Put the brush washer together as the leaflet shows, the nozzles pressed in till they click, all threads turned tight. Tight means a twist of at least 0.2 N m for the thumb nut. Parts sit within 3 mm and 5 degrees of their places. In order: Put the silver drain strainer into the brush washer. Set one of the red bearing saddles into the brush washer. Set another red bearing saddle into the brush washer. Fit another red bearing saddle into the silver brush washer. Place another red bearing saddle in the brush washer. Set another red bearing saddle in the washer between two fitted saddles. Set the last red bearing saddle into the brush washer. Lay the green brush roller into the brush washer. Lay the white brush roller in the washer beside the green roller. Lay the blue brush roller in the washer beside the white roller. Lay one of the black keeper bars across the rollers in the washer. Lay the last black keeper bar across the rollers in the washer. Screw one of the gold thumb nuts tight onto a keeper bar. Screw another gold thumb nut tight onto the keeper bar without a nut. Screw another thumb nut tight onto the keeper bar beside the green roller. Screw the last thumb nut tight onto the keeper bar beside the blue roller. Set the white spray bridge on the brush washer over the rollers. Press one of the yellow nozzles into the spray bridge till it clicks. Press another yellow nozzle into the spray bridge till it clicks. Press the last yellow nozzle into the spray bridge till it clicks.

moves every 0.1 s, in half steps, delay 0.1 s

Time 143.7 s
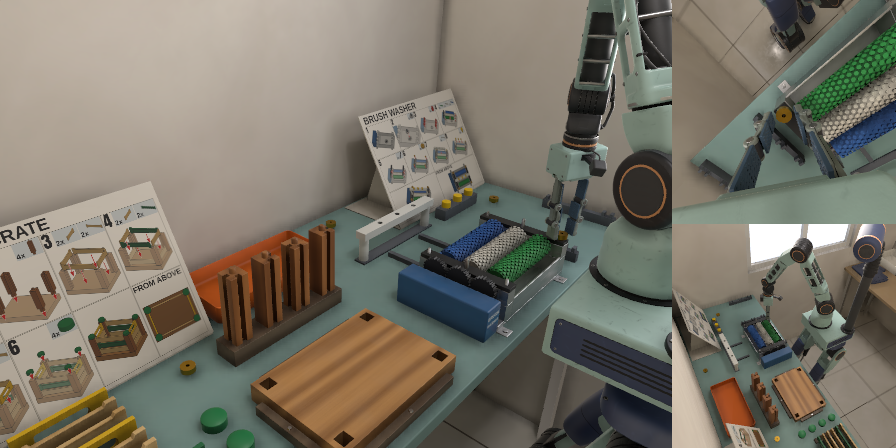C526 R619632516501600501411502454036e601491467

R500500500498384498500
R500502498498384498500
R500502500500386500500
R500502500500386500500
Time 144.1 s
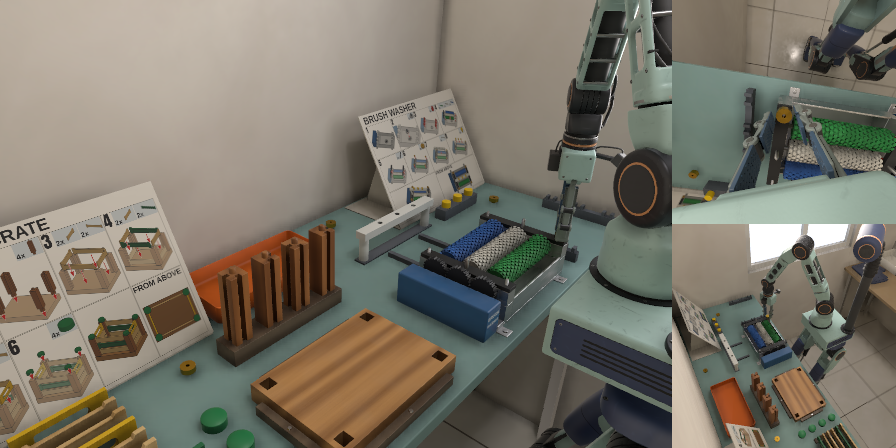C526 R619632516501600501480501402036e607490467

R502500500498386498500
R500500500498400498500
R500502500500430500500
R500502500500462500482
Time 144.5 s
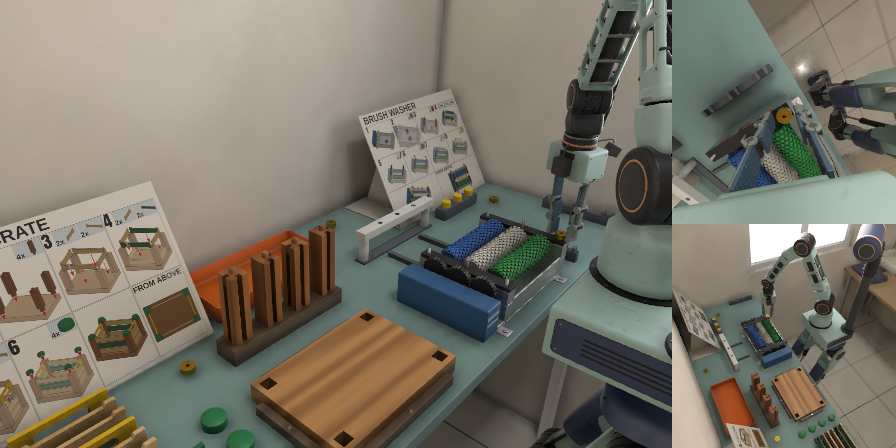C526 R620632516501600501555500416036e613490467

R500500500
R500500500500498500500
hold
hold
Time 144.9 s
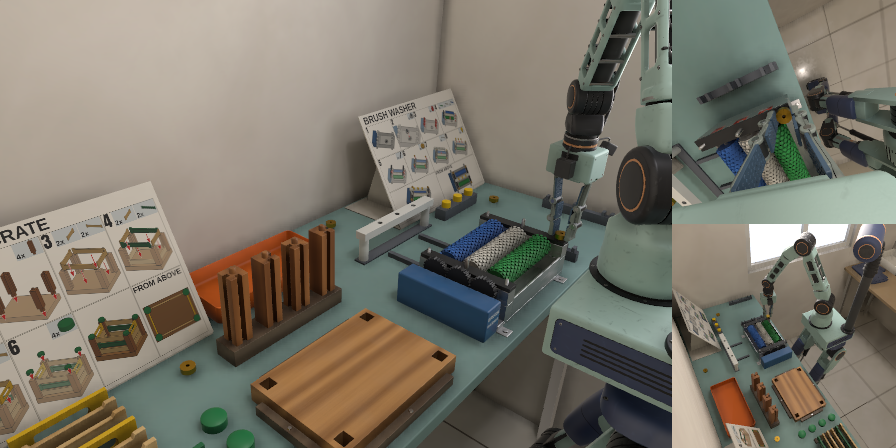C526 R620633516501600501564500423024e615490466

hold
R500500500500500500493
R500500500500500500504
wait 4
R500500500500542500500
R500500500502582502500
R500500500502602502500
